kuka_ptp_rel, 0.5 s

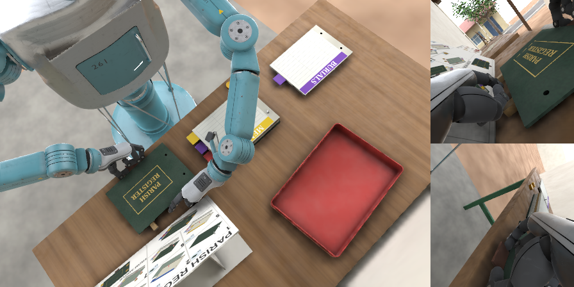R joints 74 65 -80 133 73 -45 -36, 408 -146 827, 35 3 -93, -10 100 0, 18, tips 16 24 107, 17 70 107, 6 45 62. L joints 88 11 -93 56 133 -43 -65, 588 -69 821, -1 -32 -95, -9 94 -31, 0, tips 33 -78 95, 29 -110 122, 5 -40 64. Torso joints 213. Base. Camera 806 -39 1711, -32 13 -94, 61 79 -10

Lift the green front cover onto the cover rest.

R: GRIP(30.3)
R: SET_thumb({thumb_x -1.1, thumb_y -8.3, thumb_z 0.5})
R: SET_index({index_x -1.2, index_y 10.4, index_z 0.6})
R: SET_middle({middle_x 0.0, middle_y -1.0, middle_z 6.1})
